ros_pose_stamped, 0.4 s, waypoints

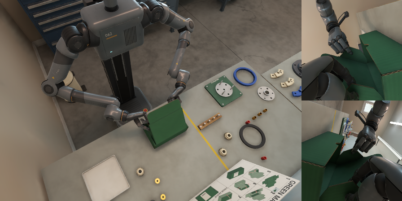R 549 -79 995, 92 23 -32, -17 97 20, 0, tips 15 37 122, 24 51 123, 6 45 63, -14 43 57. L 544 116 994, 92 -21 -32, 15 97 -20, 0, tips 17 -39 122, 24 -54 123, 6 -45 63, -14 -43 56. Base. Camera 815 -245 1892, -40 25 -88, 51 86 2
right_pose: {position: {x: 0.5487, y: -0.0792, z: 0.9948}, orientation: {x: -0.011, y: 0.813, z: 0.131, w: 0.568}}
right_gripper: {position: 0.0000}
right_thumb: {thumb_x: 0.0154, thumb_y: 0.0371, thumb_z: 0.1222}
right_index: {index_x: 0.0239, index_y: 0.0515, index_z: 0.1231}
right_middle: {middle_x: 0.0056, middle_y: 0.0448, middle_z: 0.0632}
right_ring: {ring_x: -0.0136, ring_y: 0.0432, ring_z: 0.0569}
left_pose: {position: {x: 0.5438, y: 0.1159, z: 0.9942}, orientation: {x: 0.004, y: 0.812, z: -0.129, w: 0.570}}
left_gripper: {position: 0.0000}
left_thumb: {thumb_x: 0.0167, thumb_y: -0.0385, thumb_z: 0.1222}
left_index: {index_x: 0.0241, index_y: -0.0536, index_z: 0.1232}
left_middle: {middle_x: 0.0056, middle_y: -0.0447, middle_z: 0.0634}
left_ring: {ring_x: -0.0136, ring_y: -0.0432, ring_z: 0.0562}
base: {forward: 0.0000, left: 0.0000, turn_left: 0.000}

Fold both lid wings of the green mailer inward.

right_pose: {position: {x: 0.5392, y: -0.0839, z: 0.9637}, orientation: {x: -0.038, y: 0.776, z: 0.151, w: 0.611}}
right_thumb: {thumb_x: 0.0181, thumb_y: 0.0484, thumb_z: 0.1187}
right_index: {index_x: 0.0230, index_y: 0.0420, index_z: 0.1191}
right_middle: {middle_x: 0.0056, middle_y: 0.0449, middle_z: 0.0630}
right_ring: {ring_x: -0.0134, ring_y: 0.0433, ring_z: 0.0560}
left_pose: {position: {x: 0.5323, y: 0.1203, z: 0.9663}, orientation: {x: 0.027, y: 0.775, z: -0.152, w: 0.613}}
left_thumb: {thumb_x: 0.0190, thumb_y: -0.0497, thumb_z: 0.1184}
left_index: {index_x: 0.0231, index_y: -0.0435, index_z: 0.1181}
left_middle: {middle_x: 0.0056, middle_y: -0.0448, middle_z: 0.0634}
left_ring: {ring_x: -0.0134, ring_y: -0.0432, ring_z: 0.0559}
base: {forward: 0.0004, left: 0.0000, turn_left: -0.001}
